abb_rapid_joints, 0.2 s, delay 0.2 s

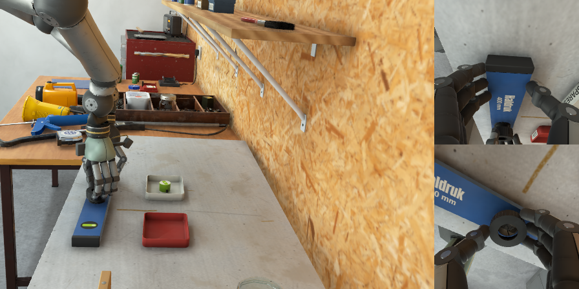R joints 81 50 -121 104 -53 -15 -143, 430 -292 798, 0 0 -100, 23 -97 0, 49, tips 0 -32 145, 23 27 146, 0 34 147, -23 29 146. L joints 67 -5 -107 56 -53 1 -49, 486 -133 773, -9 -27 -96, 94 -35 2, 53, tips 0 37 145, 23 -35 147, 0 -34 146, -23 -29 146. Torso joints 820. Base. Camera 147 -1470 1320, 45 84 -30, 89 -45 8
T_ROB_R: MoveAbsJ [80.5,50.1,-121.5,103.8,-52.8,-14.7,-143.0], vmax, fine, tool0;
T_ROB_R: g_MoveTo 48.6;
T_ROB_R: Set_thumb [0.0,-32.2,145.0];
T_ROB_R: Set_index [23.0,27.0,145.8];
T_ROB_R: Set_middle [0.0,34.1,146.7];
T_ROB_R: Set_ring [-23.0,28.5,146.3];
T_ROB_L: MoveAbsJ [67.2,-5.1,-107.0,56.4,-53.5,0.9,-49.1], vmax, fine, tool0;
T_ROB_L: g_MoveTo 53.0;
T_ROB_L: Set_thumb [0.0,36.7,144.5];
T_ROB_L: Set_index [23.0,-35.1,146.7];
T_ROB_L: Set_middle [0.0,-33.9,146.5];
T_ROB_L: Set_ring [-23.0,-28.9,146.4];
Set_torso [819.8];
Set_base [0.0,0.0,0.0];

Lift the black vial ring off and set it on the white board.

T_ROB_R: MoveAbsJ [81.1,51.0,-120.1,104.6,-54.6,-14.3,-137.3], vmax, fine, tool0;
T_ROB_R: g_MoveTo 33.3;
T_ROB_R: Set_thumb [0.0,-24.1,142.8];
T_ROB_R: Set_index [23.0,26.7,145.8];
T_ROB_R: Set_middle [0.0,25.8,145.6];
T_ROB_R: Set_ring [-23.0,26.5,146.2];
T_ROB_L: MoveAbsJ [67.0,-5.8,-107.2,55.1,-53.7,1.7,-49.4], vmax, fine, tool0;
T_ROB_L: g_MoveTo 38.4;
T_ROB_L: Set_thumb [0.0,21.0,142.4];
T_ROB_L: Set_index [23.0,-24.8,144.8];
T_ROB_L: Set_middle [0.0,-24.0,145.1];
T_ROB_L: Set_ring [-23.0,-23.5,145.2];
Set_base [0.1,-0.1,0.0];
